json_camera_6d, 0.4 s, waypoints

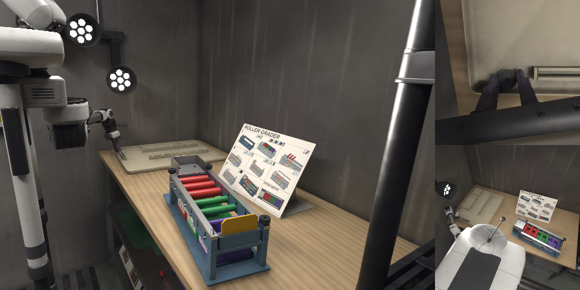R -598 26 1665, 15 90 41, 67 21 -71, 29. Base. Camera 516, 4 -96 -27
{"arm": {"position": [-0.598, 0.026, 1.665], "rotation": [0.726, -0.387, 0.569, 0.670, 0.212, -0.711], "gripper": 0.029}, "base": [0.000, 0.000, 0.000]}

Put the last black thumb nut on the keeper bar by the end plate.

{"arm": {"position": [-0.560, 0.000, 1.617], "rotation": [0.726, -0.387, 0.568, 0.670, 0.213, -0.711], "gripper": 0.000}, "base": [0.000, 0.000, 0.000]}
